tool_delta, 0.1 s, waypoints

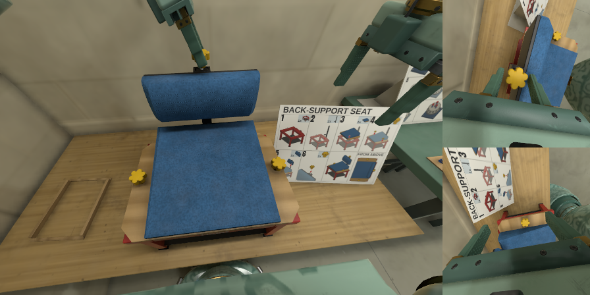R 259 157 247, -1 100 2, 12 2 -99, 110. L -46 131 365, 34 94 1, 13 -3 -99, 48. Base. Camera 568, 0 78 62, 100 0 0

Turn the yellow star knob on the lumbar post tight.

R500500500500500500500 L502501498506470487500 B500500500
